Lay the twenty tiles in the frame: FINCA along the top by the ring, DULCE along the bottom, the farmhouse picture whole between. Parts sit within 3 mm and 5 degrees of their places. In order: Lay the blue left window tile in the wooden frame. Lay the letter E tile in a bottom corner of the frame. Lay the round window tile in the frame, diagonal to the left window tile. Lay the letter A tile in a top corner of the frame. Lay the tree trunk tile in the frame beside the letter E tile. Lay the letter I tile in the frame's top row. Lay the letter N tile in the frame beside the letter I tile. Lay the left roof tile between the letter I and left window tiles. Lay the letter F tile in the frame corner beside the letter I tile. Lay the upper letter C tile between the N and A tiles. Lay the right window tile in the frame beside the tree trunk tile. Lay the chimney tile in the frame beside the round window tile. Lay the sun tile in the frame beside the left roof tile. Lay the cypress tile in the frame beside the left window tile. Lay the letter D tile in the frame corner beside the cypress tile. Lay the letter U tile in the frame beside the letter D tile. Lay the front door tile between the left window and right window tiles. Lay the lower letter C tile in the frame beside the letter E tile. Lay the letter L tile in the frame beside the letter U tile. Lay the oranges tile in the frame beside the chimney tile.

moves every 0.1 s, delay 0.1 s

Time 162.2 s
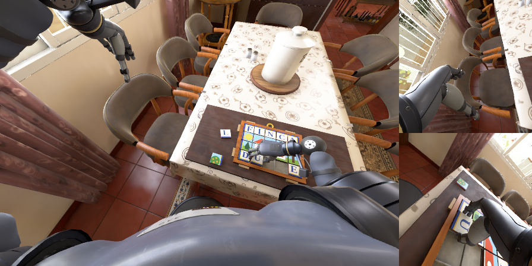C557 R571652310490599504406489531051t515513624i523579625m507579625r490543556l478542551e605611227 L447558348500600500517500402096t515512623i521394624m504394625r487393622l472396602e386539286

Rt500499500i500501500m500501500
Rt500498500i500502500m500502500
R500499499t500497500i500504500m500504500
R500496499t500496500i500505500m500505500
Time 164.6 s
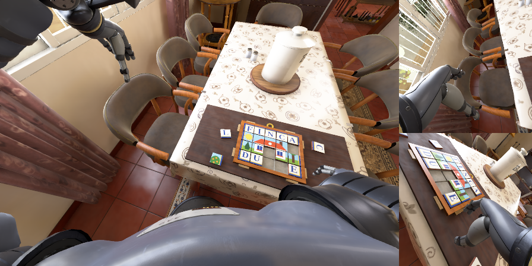C557 R633645279499600503482496598070t515504624i523589626m507589625r490540566l479539560e590601195 L447558348500600500517500402096t515512623i521394624m504394625r487393622l472396602e386539286

R541507480498519500500
R540508481498519500500
R537509482499519499500
R533508484499519499500
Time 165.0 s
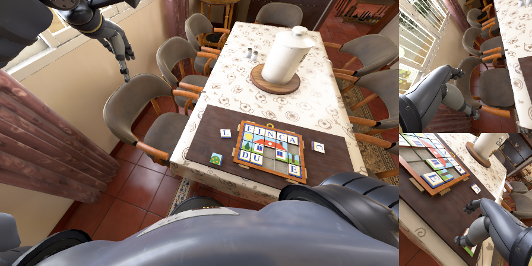C557 R648648271499600502507498600070t515504624i523589626m507589625r490540566l479539560e590601195 L447558348500600500517500402096t515512623i521394624m504394625r487393622l472396602e386539286

R524506488499515500500
R515504492499510500500
R507503496499505499500
R502502499
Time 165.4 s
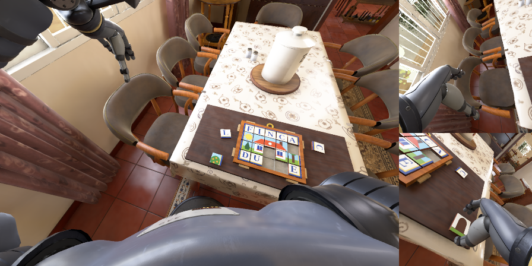C557 R660651265499600501531500595070t515504624i523589626m507589625r490540566l479539560e591602196 L447558348500600500517500402096t515512623i521394624m504394625r487393622l472396602e386539286

hold
R500501500500500500500
hold
hold
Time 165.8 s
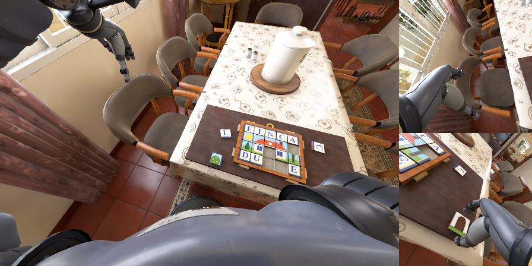C557 R662652264500600500533500594070t515504624i523589626m507589625r490540566l479539560e591602196 L447558348500600500517500402096t515512623i521394624m504394625r487393622l472396602e386539286

R500503501500501500500t500504500i500497500m500496500
R500507501t500505500i500496500m500495500
R500509500i500496500m500495500
R500508500t500504500i500496500m500495500
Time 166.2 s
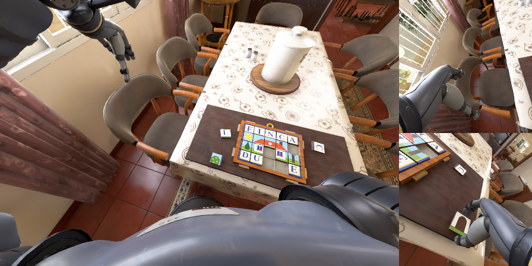C557 R662653265500600500534500594065t515507624i523587626m507586625r490540566l479539560e591603197 L447558348500600500517500402096t515512623i521394624m504394625r487393622l472396602e386539286

Rt500504500i500496500m500495500
Rt500504500i500496500m500495500
Rt500504500i500495500m500495500
Rt500504500i500495500m500495500
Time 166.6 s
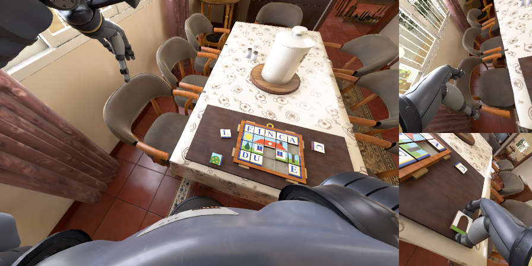C557 R662655265500600500534500594055t515511624i523582626m507581625r490540566l479539560e590604197 L447558348500600500517500402096t515512623i521394624m504394625r487393622l472396602e385539286

Rt500499500i500495500m499500500
Ri501500500m500499500
Rt500505499i500499499m500497499r500500499l500500499
Rt500511499i500497499m500495498r500500497l500500498
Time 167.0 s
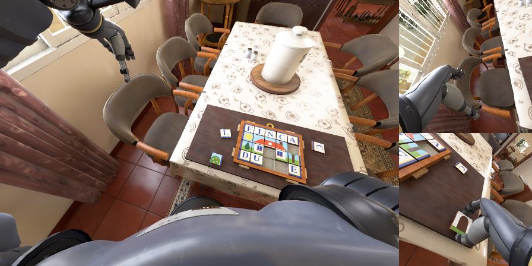C557 R662655265500600500534500594053t515511625i523579626m506579626r490540566l479539560e590604197 L447558348500600500517500402096t515512623i521394624m504394625r487393622l472396602e386539286

Ri499496500m500495499l501500497
Rt500510499i500495500m500494499r500500497
Rr500500497l501501497
Rr500500497
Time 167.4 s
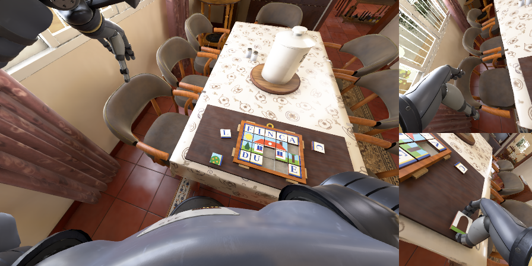C557 R661655265500600500534500594051t515513624i524579625m506579625r490540563l479539557e590604197 L447558348500600500517500402096t515512623i521394624m504394625r487393622l472396602e386539286

R500499500r500500497l500500498
R500494500r500500497l500500498
R499489501
R493488505r500501497l500501498
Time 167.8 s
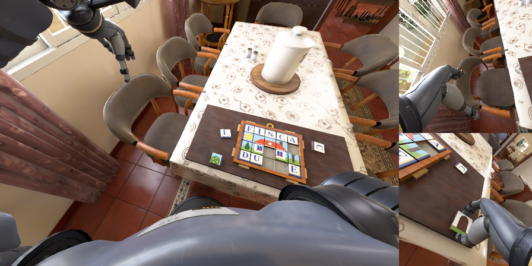C557 R661655264500600500534500594051t515512624i524578625m507578625r490540560l479539554e590603197 L447558348500600500517500402096t515512623i521394624m504394625r487393622l472396602e385539286

R486489510501500500500
R476490517
R468490523501500499500r499501499l500501499
R463491528502500499500e483511502
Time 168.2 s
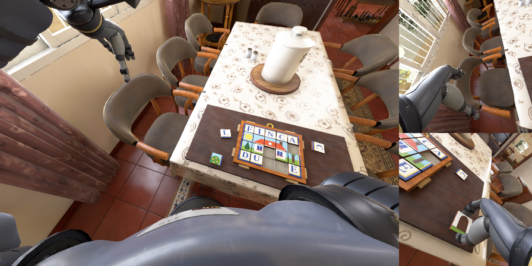C557 R656650269500600501534499594051t515512624i524578625m507578625r491541557l479540552e588603196 L447558348500600500517500402096t515512623i521394624m504394625r487393622l472396602e385539286

R461492530
R459493530502499500500t501510499r500501499l500501499
R459494530
R459495530502500500500
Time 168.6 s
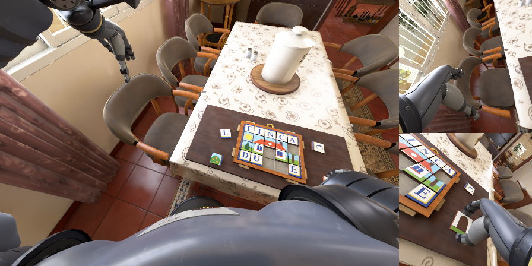C557 R642647280501600503534497594051t515512624i524578625m507578625r490541557l478541552e582608197 L447558348500600500517500402096t515512623i521394624m504394625r487393622l472396602e386539286

R460496531502500500500
R460498531e490513511
R460499530501499500500e502503505
R459501530502499499500e512496500
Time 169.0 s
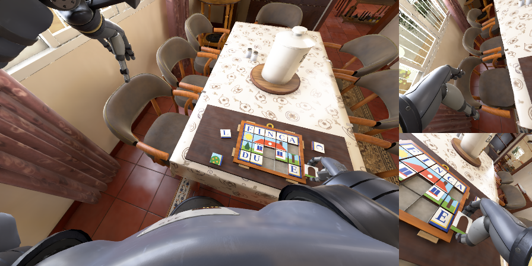C557 R622645295502600505534494594051t516513624i524578625m507578625r490542556l478542551e576614201 L447558348500600500517500402096t515512623i521394624m504394625r487393622l472396602e386539286

R459502530e517496503
R459503530502500500500e518499509
R460504530502500500500e511506516
R463506528502499500500e501512520
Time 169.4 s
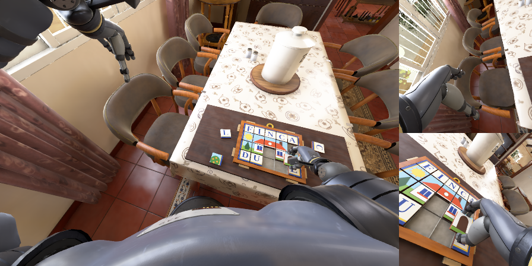C557 R605646308503600507533492594051t516513624i524578625m507578625r490542556l478542551e582613204 L447558348500600500517500402096t515512623i521394624m504394625r487393622l472396602e386539286

R467505525502499500500e501512520
R476505517e500509515
R485504511501500500500e497507510
R493504505
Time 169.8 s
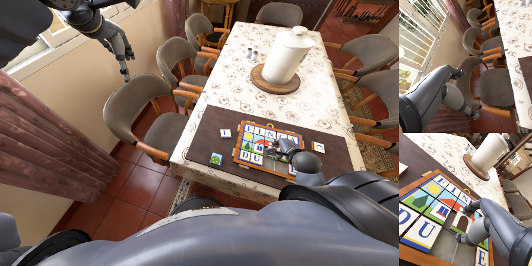C557 R591648318503599510532490594051t516513624i524578625m507578625r490542556l478542551e583617211 L447558348500600500517500402096t515512623i521394624m504394625r487393622l472396602e386539286

R498503501
R500502500
R500501500
hold
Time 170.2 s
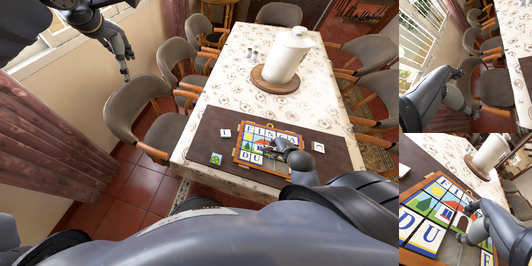C557 R589649320504599510532489594051t516513624i524578625m507578625r490542556l478542551e582619212 L447558348500600500517500402096t515512623i521394624m504394625r487393622l472396602e386539286

hold
R500503500
R501505501500499500500
R501505501
R500504500
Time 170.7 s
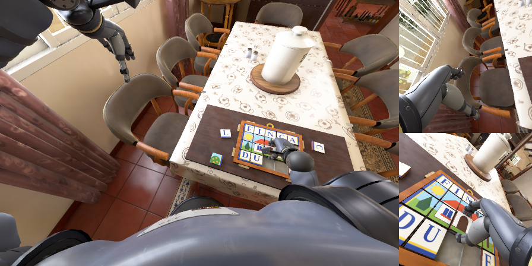C557 R589651320503599510532489594051t516513624i524578625m507578625r490542556l478542551e582619212 L447558348500600500517500402096t515512623i521394624m504394625r487393622l472396602e386539286

hold
R500501500
hold
hold
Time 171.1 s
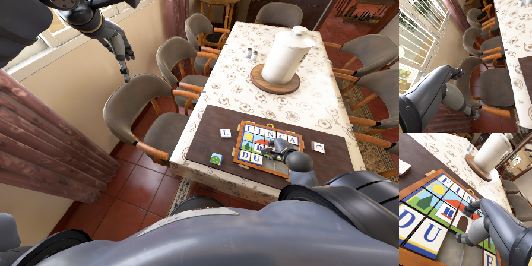C557 R589652320503599510531489594051t516513624i524578625m507578625r490542556l478542551e582618212 L447558348500600500517500402096t515512623i521394624m504394625r487393622l472396602e386539286

R500500500t501507500i499496500m499496500r500501500
R500501500t500502500i500499500m500499500
Rt500499500i500501500m500501500r500499500
Rt500498500i500503500m500503500r500499500
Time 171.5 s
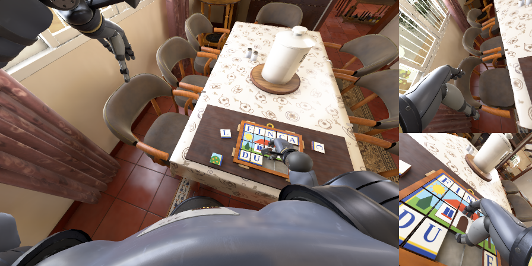C557 R589652320503599511531489594052t516512624i524578626m506578626r490543556l478542551e581619212 L447558348500600500517500402096t515512623i521394624m504394625r487393622l472396602e386539286

R500499500t500497500i500504500m500504500
R500496500t500496500i500505500m500505500
R500492500t500494500i500509500m500511500r500500503l500498504
R501489500i500507500m500508500r500499504l500499503
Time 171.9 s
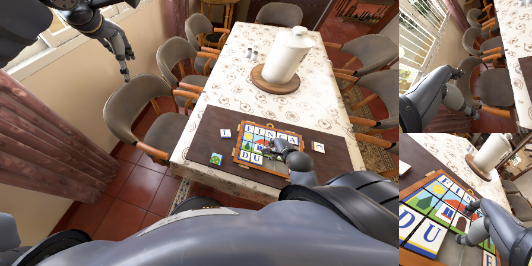C557 R589651320503599510532489594060t516508624i524583626m506583625r490542556l478542551e582618212 L447558348500600500517500402096t515512623i521394624m504394625r487393622l472396602e386539286

R508487501t499497500r500499508l501498506
R518488503499501500500m500501500l500500503
R529490504498501500500l500500503
R538492505498501501500r500500502l500500502
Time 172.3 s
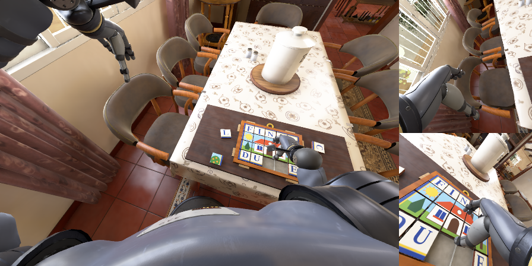C557 R595646321503599509532490594071t515504624i524589626m506589625r490540564l478540557e586618214 L447558348500600500517500402096t515512623i521394624m504394625r487393622l472396602e386539286

R545494505498501501500r500500502
R549495506498502501500
R550497506498502500500l500500501
R550500507498501500500
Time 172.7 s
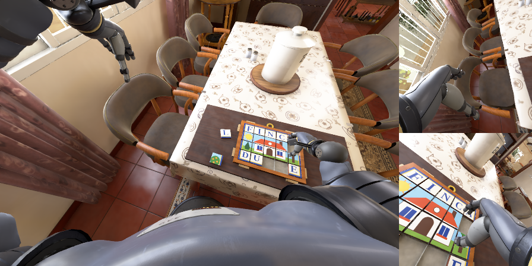C557 R614644323502600506534493594071t515504624i524589626m506589625r490540566l478540558e597613218 L447558348500600500517500402096t515512623i521394624m504394625r487393622l472396602e385539286

R549503506498501500500
R549505506498502501500l501499501
R549507506
R549509506499502500500
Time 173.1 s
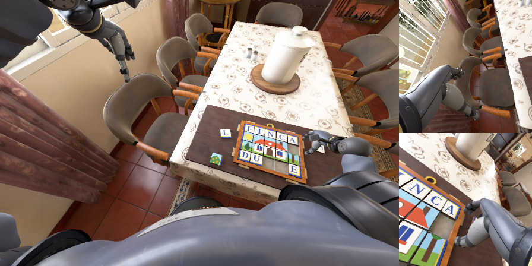C557 R635645325501600503536497593071t515504624i524589626m506589625r490540566l479539559e607608223 L447558348500600500517500402096t515512623i521394624m504394625r487393622l472396602e385539286

R545511506498502500500
R540511505498501500500
R529510504499501500500
R519508502499501500500
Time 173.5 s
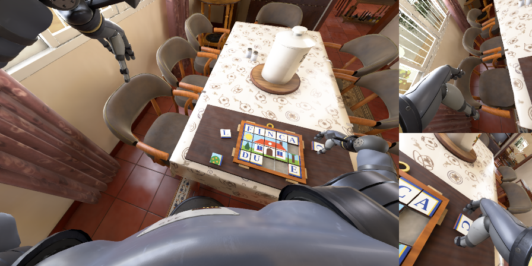C557 R652649327500600501538499593071t515504624i524589626m506589625r490540566l479539560e614604230 L447558348500600500517500402096t515512623i521394624m504394625r487393622l472396602e385539286

R509505501
hold
hold
hold
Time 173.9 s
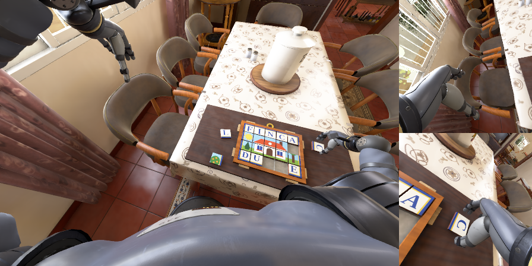C557 R657652328500600500538500592071t515504624i524589626m506589625r490540566l479539560e615603233 L447558348500600500517500402096t515512623i521394624m504394625r487393622l472396602e386539286

R500505500t500506500i500496500m500495500
R501508500
R501509500i500496500m500495500
R500507500t500505500i500496500m500495500
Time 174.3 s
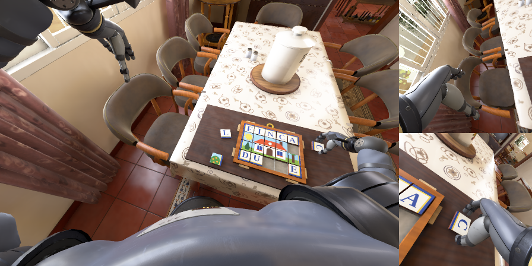C557 R657654328500600500538500592062t515509624i524586626m506585625r490540566l479539560e615604233 L447558348500600500517500402096t515512623i521394624m504394625r487393622l472396602e386539286

R500504500t500505500i500495500m500495500
Rm500495500
Rt500504500i500495500m500495500
Rt500499500i500495500m500499500
Ri500495500
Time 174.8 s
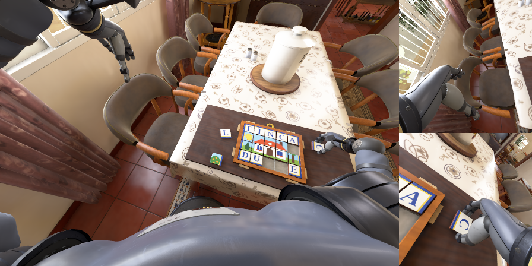C557 R657655328500600500538500592053t515512624i524580626m506580626r490540566l479539560e614604234 L447558348500600500517500402096t515512623i521394624m504394625r487393622l472396602e386539286

Rt500504500i500499500m500498500r500500499
Rt501510499i499499499m500496499r500500497l500500498
Rt501513499i499498499m500495499l501500497
Ri499496500m500495499r500500497
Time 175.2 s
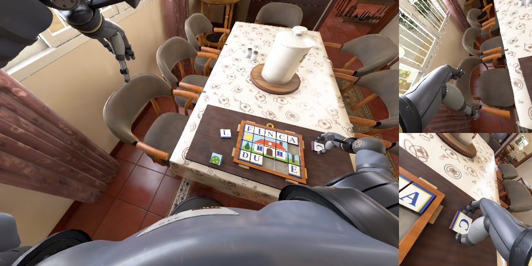C557 R657655328500600500538500592052t515513624i524580625m506579626r490540565l479539559e614604234 L447558348500600500517500402096t515512623i521394624m504394625r487393622l472396602e386539286

Rt500510499i500495500m500494499r500500497l501500497
Rr500500497
Rr500500497l500500498
R500499500r500500497l500500498
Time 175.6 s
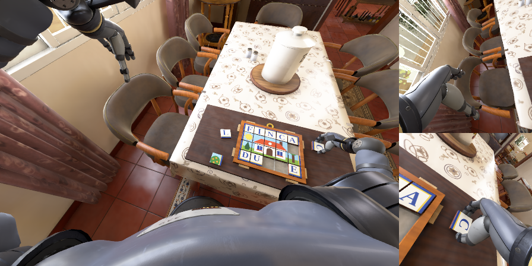C557 R657655328500600500538500592051t515514624i524579626m506579626r490540561l479539555e614604234 L447558348500600500517500402096t515512623i521394624m504394625r487393622l472396602e386539286

R500494500
R499489499r500501497l500501498
R496488498500496500500
R491491496500491500500
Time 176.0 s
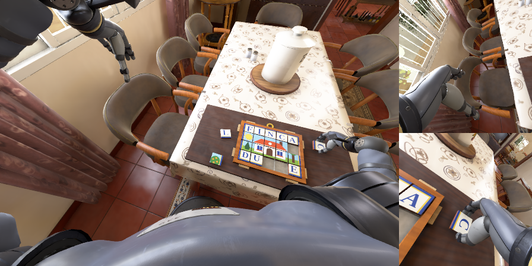C557 R657653328500600500538500593051t515513624i524579626m506579626r491541558l479540553e615604233 L447558348500600500517500402096t515512623i521394624m504394625r487393622l472396602e385539286

R486492493499486500500r499501499l500501499
R482492491499483501500
R478492490499482501500
R476493490499482500500r500501499l500501499
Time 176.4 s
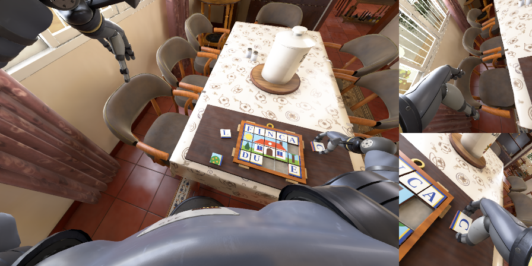C557 R651649325500600499517501598051t515513624i524579626m506579626r490542557l479541552e616601229 L447558348500600500517500402096t515512623i521394624m504394625r487393622l472396602e385539286

R476494489499482500500
R476494489498482500500
R476495489498481500500
R476495489499481501500
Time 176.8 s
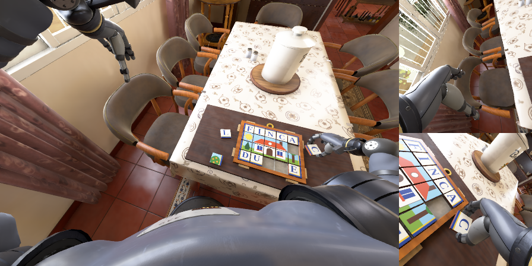C557 R640646320501600497491503599051t515513624i524579626m506579626r490542556l478542551e617598224 L447558348500600500517500402096t515512623i521394624m504394625r487393622l472396602e386539286

R475496489499482501500
R475497489498482500500
R476498489499482500500
R476498489499482500500
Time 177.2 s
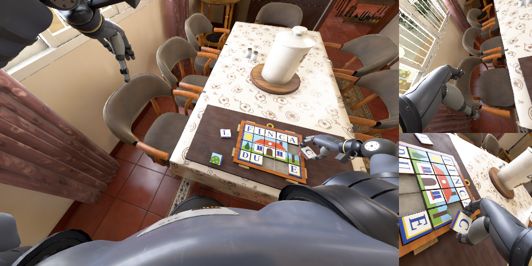C557 R630645315502600495464505593051t515513624i524579626m506579626r490542556l478542551e618596221 L447558348500600500517500402096t515512623i521394624m504394625r487393622l472396602e386539286

R476499489499482500500
R475500489498482500500
R475501489498482500500
R476501489499482499500
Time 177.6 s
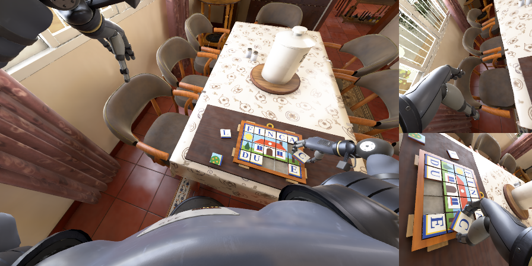C557 R619645311504600494440507580051t515513624i524579626m506579626r490542556l478542551e618594219 L447558348500600500517500402096t515512623i521394624m504394625r487393622l472396602e386539286

R476502489499482499500
R475503489499482500500
R476504489499482500500e504494500
R476504489499481499500e505493501
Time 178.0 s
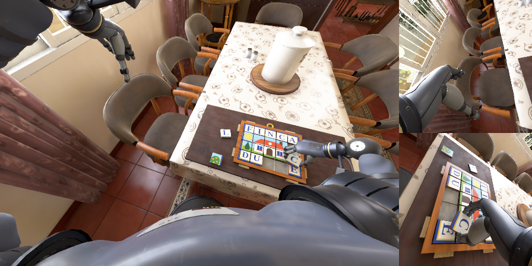C557 R609646306507600495421509561051t515513624i524579626m506579626r490542556l478542551e619592219 L447558348500600500517500402096t515512623i521394624m504394625r487393622l472396602e386539286

R478504490500482499500e505494503
R480504491500483499500e504496504
R485504493499486500500
R491503496499490500500
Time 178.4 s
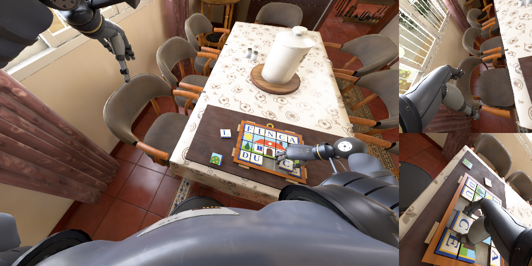C557 R600648302510599496408511538051t515513624i524579626m506579626r490542556l478542551e621590220 L447558348500600500517500402096t515512623i521394624m504394625r487393622l472396602e386539286

R496503498500495500500
R499503499
hold
R500501500
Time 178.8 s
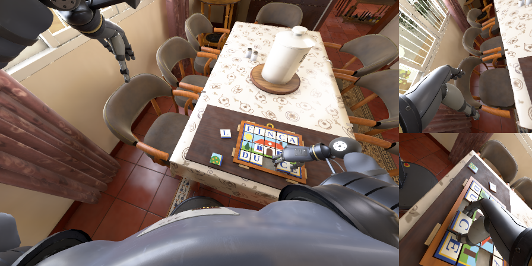C557 R598649301510599497406511532051t515513624i524579626m506579626r490542556l478542551e621590221 L447558348500600500517500402096t515512623i521394624m504394625r487393622l472396602e385539286

hold
hold
hold
R500502501
R499505502
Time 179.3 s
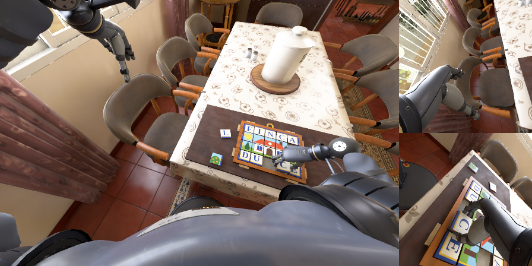C557 R598650301510599497406511532051t515513624i524579626m506579626r490542556l478542551e621590221 L447558348500600500517500402096t515512623i521394624m504394625r487393622l472396602e385539286

R499505502
R499504500
hold
hold
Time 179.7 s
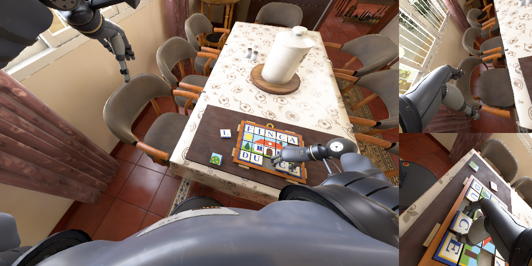C557 R598652302510599497406511532051t515513624i524579626m506579626r490542556l478542551e621590221 L447558348500600500517500402096t515512623i521394624m504394625r487393622l472396602e385539286

R500500500
hold
Rt500507500i500496500m500495499
R500500500t500502500i500499500m500498500
R500501500t500499500i500501500m500501500
Rt500498500i500503500m500503500
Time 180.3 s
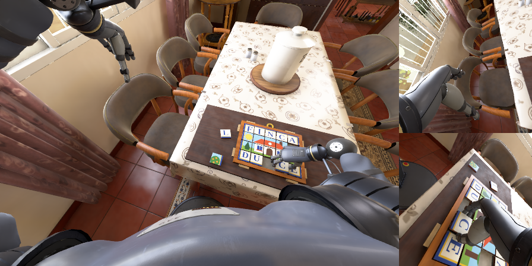C557 R598652302510599497406511532052t515513624i524579626m506579626r490542556l478542551e621590222 L447558348500600500517500402096t515512623i521394624m504394625r487393622l472396602e385539286

Rt500497500i500504500m500504500
R500498500t500496500i500505500m500504500
R500496500t500493500i500508500m500508500r500500503l500499501
R500492499i500506500r500499504l501498505
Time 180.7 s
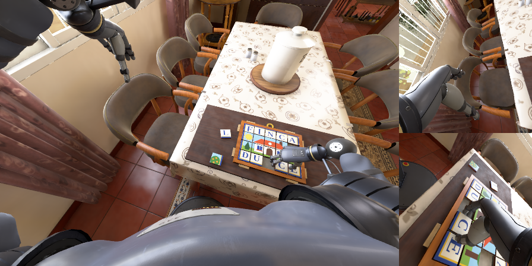C557 R598652302510599497406511532059t515510624i524583626m506583626r490542556l478542551e621591222 L447558348500600500517500402096t515512623i521394624m504394625r487393622l472396602e386539286

R499488500500499500500r500498507l500499504
R493487505500498500500l500499503
R485489512500497501500r500500504l500500502
R474491521500496502500r500500502
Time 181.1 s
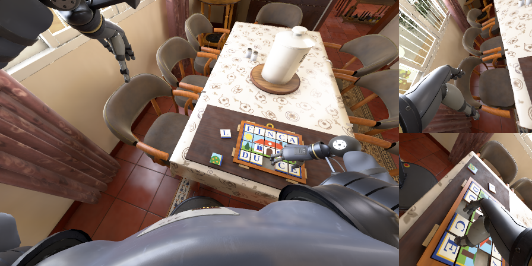C557 R597648303510599497406511531070t515504624i524589626m506589626r490540563l478540555e622589223 L447558348500600500517500402096t515512623i521394624m504394625r487393622l472396602e385539286

R465492528501495502500r500500502l500500502
R460493532501494502500
R457495533501494502500r500500502l500500502
R456497534500494502500r500500501
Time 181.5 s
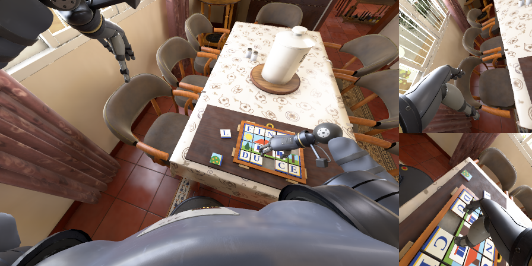C557 R583644313508600498403508524071t515504624i524589626m506590626r490540565l478540557e625590237 L447558348500600500517500402096t515512623i521394624m504394625r487393622l472396602e385539286

R455500535501494503500l501500501
R455503536501494503500l501500501
R455505535501494503500e471530545
R455507535501494503500l500499501
